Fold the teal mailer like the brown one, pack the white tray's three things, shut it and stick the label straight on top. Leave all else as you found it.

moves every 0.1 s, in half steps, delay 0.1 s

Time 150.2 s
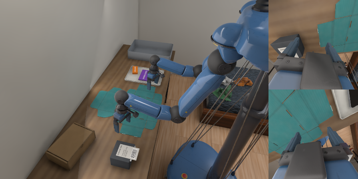C539 R539733542500600500561500579094e616684520 L486726434500600500561500579094e562690425

hold
R500494500 L500494500
R500480500e500482500 L500480500e500482500
R500464500e500464500 L500464500e500464500
R501456498e500456500 L502456501e500458500
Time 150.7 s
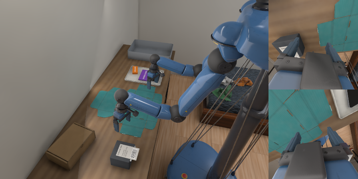C539 R539729542500600500561500579094e615682520 L486723434500600500561500579094e562689425

R502460499e500460500 L502460501e502460501
R502472501e500468500 L500472500e502468501
R500490500e500484500 Le502484501
hold
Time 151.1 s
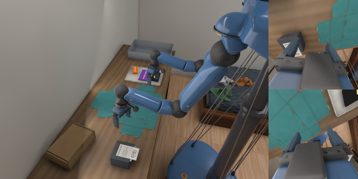C539 R539722542500600500561500579094e615673520 L486716434500600500561500579094e562680425

L500500500
hold
hold
B500500501
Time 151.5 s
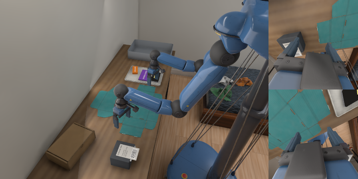C539 R539722542500600500561500579094e616673520 L486716434500600500561500579094e562680425

B503500510
B507500525
B511499541
B514499554
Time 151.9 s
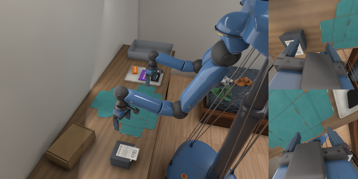C539 R534722538500600500557500582094e612673520 L486715427500600500557500582094e562680423

B516500562
B517500566
B516500565
B514500559
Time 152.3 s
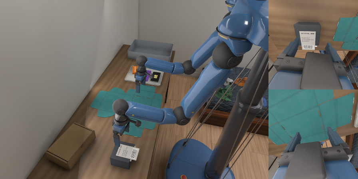C539 R513722519500600500540500592094e595673517 L487716401500600500540500592094e563680413

B512500549
B509499536
B505499521
hold
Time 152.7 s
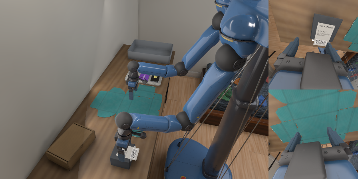C539 R501722503500600500527500596094e581673512 L492716383500600500527500596094e566680404

hold
hold
hold
hold
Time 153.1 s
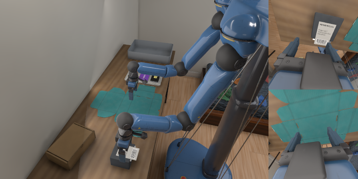C539 R501722503500600500526500596094e580673511 L493716383500600500527500596094e566680403

hold
hold
hold
hold
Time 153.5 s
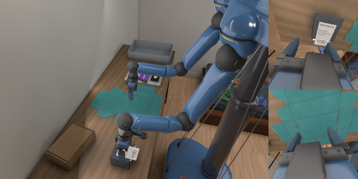C539 R501722503500600500526500596094e580673511 L492716383500600500527500596094e566680403

R532508526500500500483 L521512537496500505483
R562518553500500500466 L539526575495500511466
R573520564 L548528590495500509500
R573518564500500500460 L548528590496500505460
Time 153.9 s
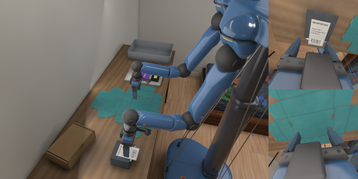C539 R509725510500600500526500596092e587677514 L498720393495600498526504596077e574683407

R572520562500500500460 L546530590499500502474
R571522559500500500460 L544532587500500500471
R569522559501500498471 L543532585502500499500
R571520559501500498469 L543530585503500497480
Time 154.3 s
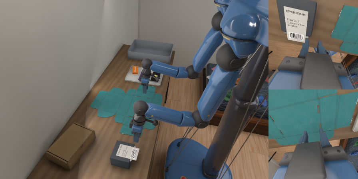C539 R526729524499600499526501596034e603683518 L508727413494600496526506596027e588686413

R571520559 L544530587503500497500
R571524559502500501487 L546532588503500497487
R567534558 L543540583503500497500
R562546553 L541550578504500495500
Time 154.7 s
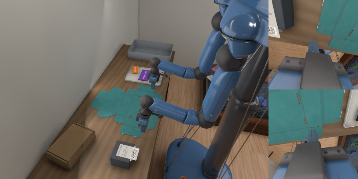C539 R541735537499600500526500597000e617686519 L518734432496600497526504596000e596686413

R554558546 L534562572505500495500
R545562540 L529568560505500495500
R527540522 L518544534
hold
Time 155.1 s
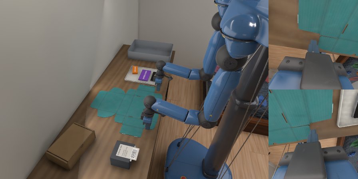C539 R553747546500600500526500596000e626687517 L525747446500600499526501596000e598687413

R500500500
hold
L500500500
hold
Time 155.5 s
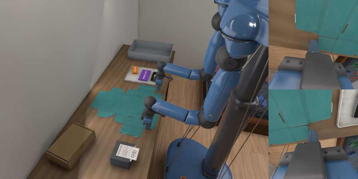C539 R553748547500600500526500597000e627686517 L525747447500600500526500596000e598686413

R500506500 L499506502
R501516498 L499516502
R501524498 L501524502
R501526498 L499526502
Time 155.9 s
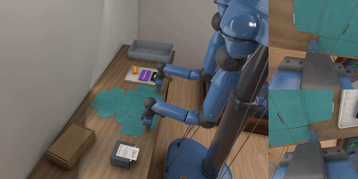C539 R553750547500600500526500597000e627687517 L525750447500600500526500596000e598686413

R498518493 L502518507
R496506486 L504506514
R496500484 L504498514
R498496491 L500496508
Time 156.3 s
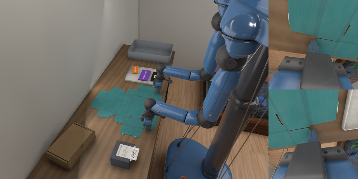C539 R552753545500600501526500596000e627686517 L526753449500600500526501596000e597686413

R498488493 L500486508
R498478491 L502476509
R497468487 L503468513
R497462481 L505460518
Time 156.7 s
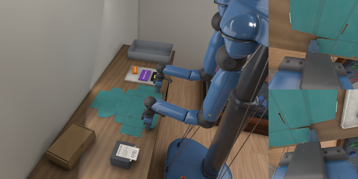C539 R552750544500600501526499596000e627686516 L526750449499600499526501597000e597686413

R497476489 L503474511
R502506507 L498506491
R506528516 L495528482
R503538511 L495538488
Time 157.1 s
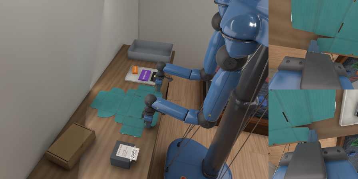C539 R552747544500600501526499596000e627687516 L526747449500600500526501596000e597686413

R500530500 L500530500
R498512491 L504512509
R496490486 L504490514
R497470482 L504470516
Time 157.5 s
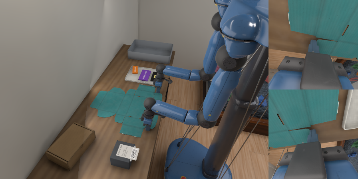C539 R552752545500600501526499596000e627687517 L526752449500600499526501596000e597686413

R493456473 L507456527
R490452460 L510452540
R485458448 L514458554502500499500
R484472437 L517470565
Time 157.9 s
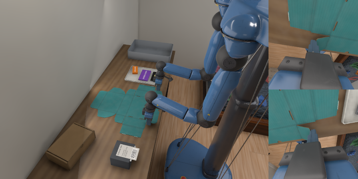C539 R551742539500600502526498596000e627686516 L528742455499600499526502596000e596686414

R481490433 L516488569
R480496436 L515494566
R484510439 L516510561
R486526446 L517528552
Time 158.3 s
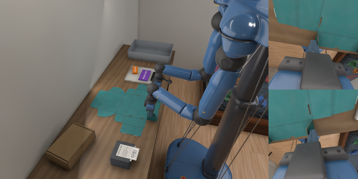C539 R547740525500600501526499597000e626687517 L531740469500600499527501596000e593686417

R489538457 L513538541
R492542469 L508544529
R495538480 L505538520
R498528491 L502528509
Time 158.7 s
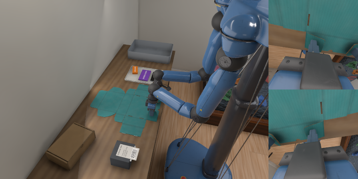C539 R544749516500600500526500596000e624686516 L534749478500600499526501596000e590686421

R500502500 L500502500
R503464511 L497464489
R502434521 L491432481
R496414528 L484412477
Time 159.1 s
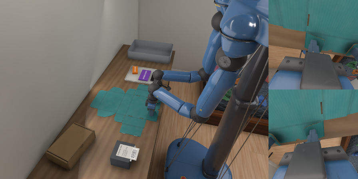C539 R545745517500600500526500596000e625686516 L533745477500600500526500596000e590686421

R477424544 L459426474
R451460563 L426460469
R433490577 L401488466
R426504581 L395504467
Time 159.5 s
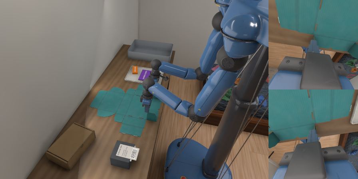C539 R538732529499600500526500596000e618686518 L522732470500600500526500596000e586685422

R426510581 L395510469
R426514579 L398514470
R428522573 L401524475
R428536565 L403536481
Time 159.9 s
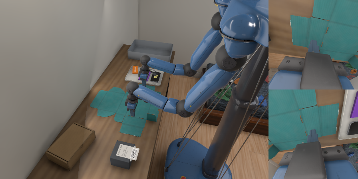C539 R521735547500600500526500596000e600682524 L498735464501600500526500596000e571681427

R429546555 L408546487
R433550548 L415550491
R443546540 L431546495
R467526522 L461526497
